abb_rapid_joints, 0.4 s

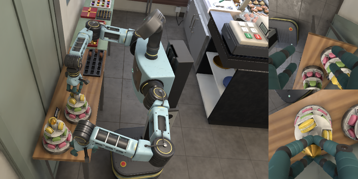R joints 98 17 -92 91 -83 90 -163, 454 -6 218, 1 0 -100, 54 84 0, 0, tips 19 -5 130, 19 6 131, -19 6 129, -19 -6 129. L joints 104 86 -95 109 -76 93 30, 411 374 241, 2 -20 -98, 99 11 0, 63, tips 19 40 131, 19 -40 131, -19 -40 131, -19 40 131. Torso joints 692. Base. Camera 378 896 1203, -19 -66 -73, -98 16 11
T_ROB_R: MoveAbsJ [97.9,17.4,-92.1,91.4,-83.0,90.0,-163.3], vmax, fine, tool0;
T_ROB_R: g_MoveTo 0.0;
T_ROB_R: Set_thumb [18.9,-4.9,130.5];
T_ROB_R: Set_index [18.6,6.1,130.7];
T_ROB_R: Set_middle [-18.6,6.3,129.2];
T_ROB_R: Set_ring [-18.6,-5.6,129.0];
T_ROB_L: MoveAbsJ [104.4,86.3,-94.6,108.8,-75.7,92.8,30.4], vmax, fine, tool0;
T_ROB_L: g_MoveTo 63.4;
T_ROB_L: Set_thumb [18.5,39.8,131.0];
T_ROB_L: Set_index [18.6,-39.8,131.5];
T_ROB_L: Set_middle [-18.6,-39.8,131.5];
T_ROB_L: Set_ring [-18.6,39.6,131.3];
Set_torso [691.6];
Set_base [0.0,0.0,0.0];

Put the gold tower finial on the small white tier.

T_ROB_R: MoveAbsJ [97.4,17.3,-93.6,91.6,-83.5,88.4,-163.2], vmax, fine, tool0;
T_ROB_R: Set_thumb [18.5,5.2,125.5];
T_ROB_R: Set_index [18.6,-9.8,122.8];
T_ROB_R: Set_middle [-18.6,-4.5,123.2];
T_ROB_R: Set_ring [-18.6,5.6,123.3];
T_ROB_L: MoveAbsJ [104.5,86.3,-94.6,108.8,-75.7,92.9,30.4], vmax, fine, tool0;
T_ROB_L: Set_thumb [18.5,39.7,131.4];
T_ROB_L: Set_index [18.6,-40.2,131.5];
T_ROB_L: Set_middle [-18.6,-40.2,131.5];
T_ROB_L: Set_ring [-18.6,40.0,131.4];
